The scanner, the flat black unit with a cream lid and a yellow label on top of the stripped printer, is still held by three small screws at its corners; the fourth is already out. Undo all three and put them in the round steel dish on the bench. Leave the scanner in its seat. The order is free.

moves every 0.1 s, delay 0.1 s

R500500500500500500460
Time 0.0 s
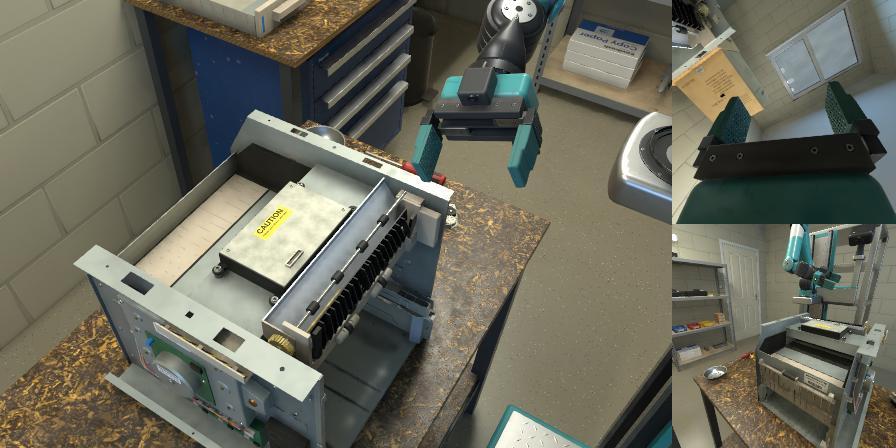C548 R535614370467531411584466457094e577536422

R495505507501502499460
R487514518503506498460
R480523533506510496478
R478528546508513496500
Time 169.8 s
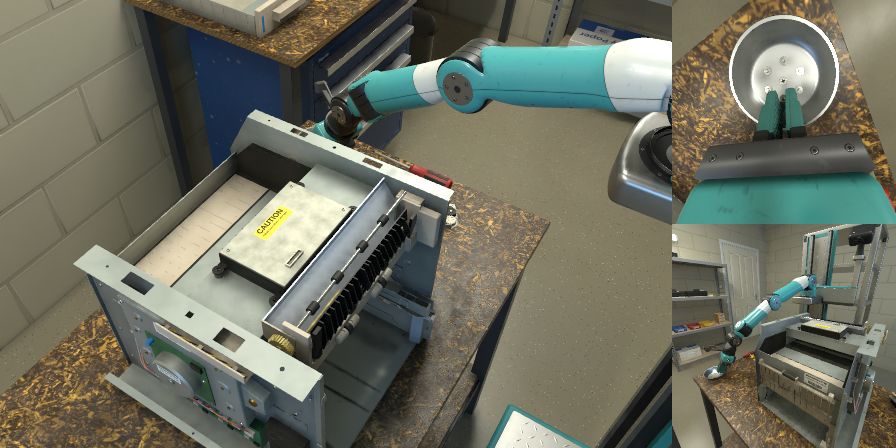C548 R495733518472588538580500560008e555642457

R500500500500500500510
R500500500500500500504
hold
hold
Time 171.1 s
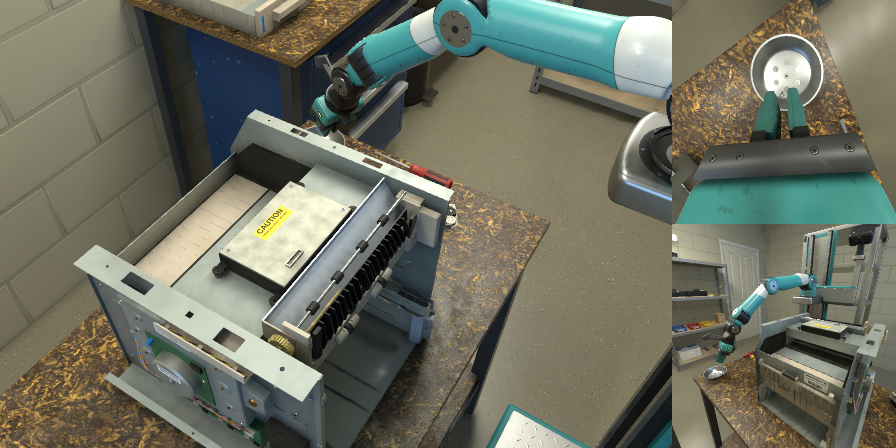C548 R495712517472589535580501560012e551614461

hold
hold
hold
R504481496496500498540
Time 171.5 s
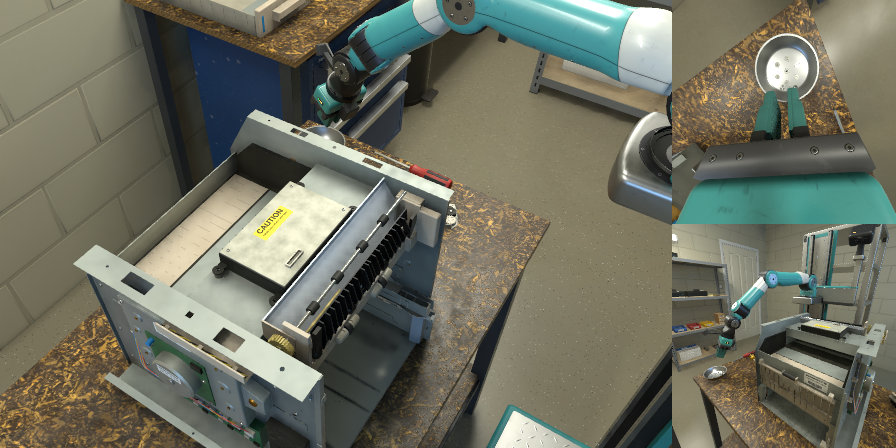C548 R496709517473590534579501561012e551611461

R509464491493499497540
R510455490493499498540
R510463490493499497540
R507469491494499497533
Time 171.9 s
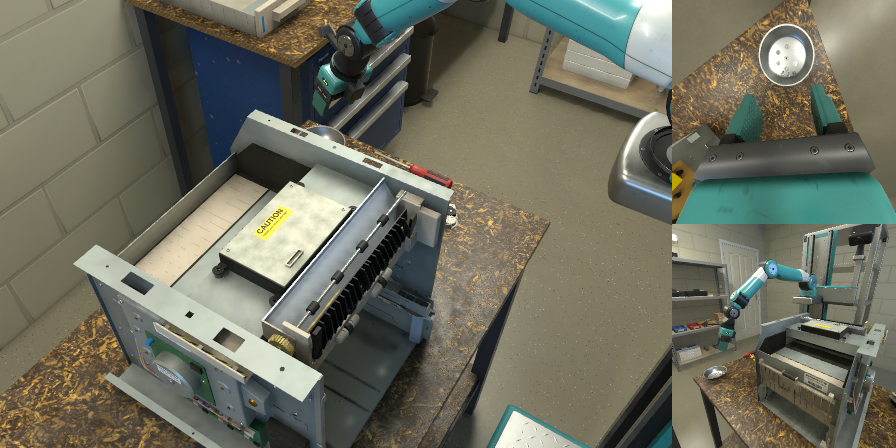C548 R500694513476594526579504561081e554594461

R506477494495499498500
R503487496497500499500
hold
hold
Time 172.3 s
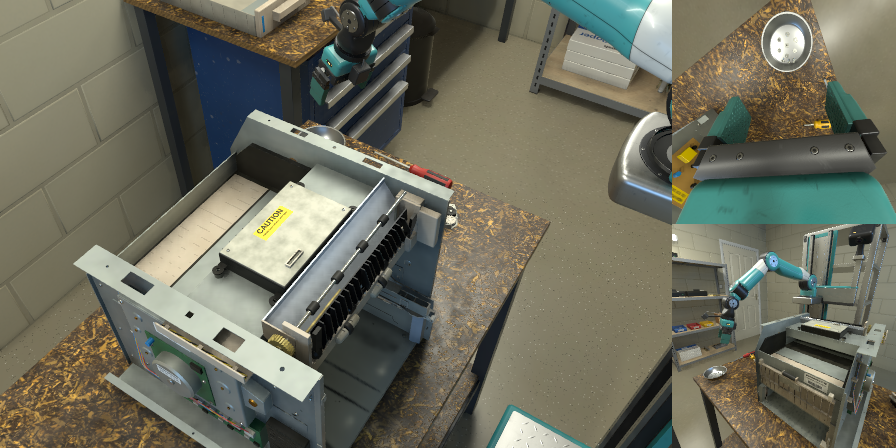C548 R501688511477595521579505562094e555589460

hold
hold
hold
hold
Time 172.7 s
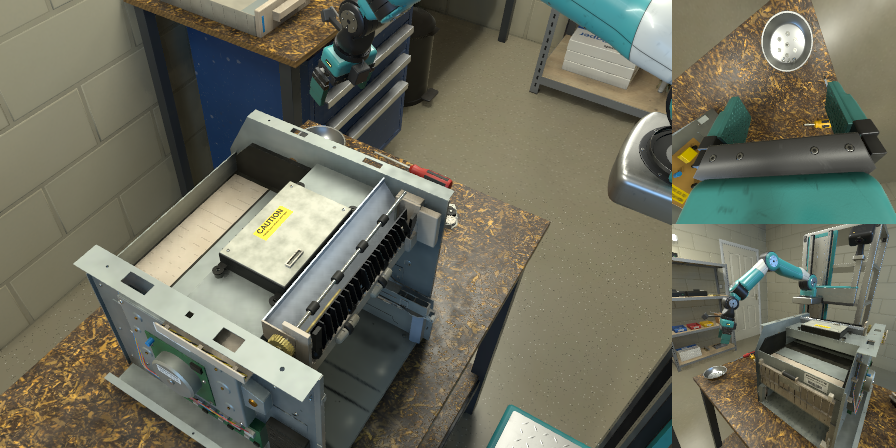C548 R501688511477595521579505562094e555589461

hold
hold
hold
hold
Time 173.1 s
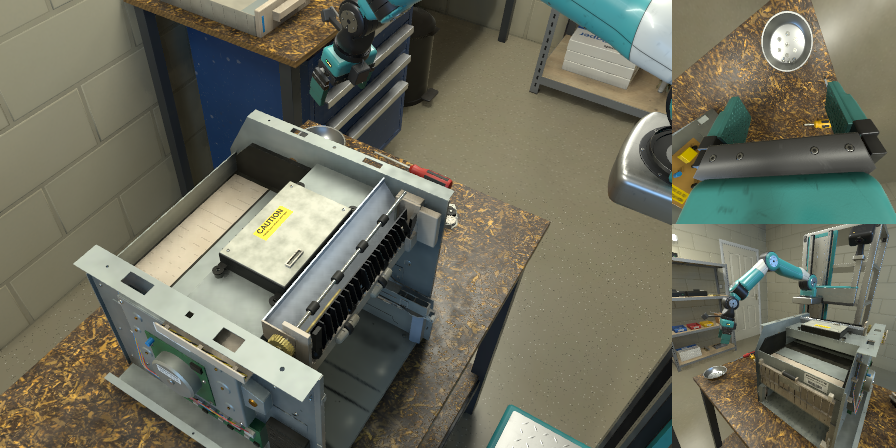C548 R501688511477595521579505562094e555589461

done
